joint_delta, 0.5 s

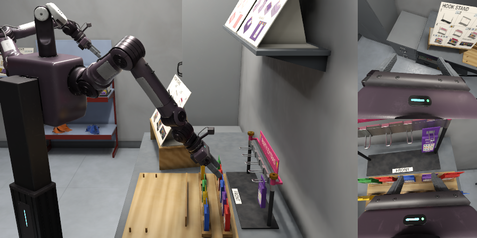R joints 30 128 -94 111 -2 -18 140, 200 -718 185, 32 -57 -76, -87 -49 0, 74. L joints 143 58 -122 97 -53 31 97, 586 221 510, 48 -50 -72, -72 -69 0, 110. Torso joints 851. Base. Camera -929 -1208 827, 81 48 -33, 51 -86 0

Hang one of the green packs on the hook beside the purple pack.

R501464448631551333486500 B500500500
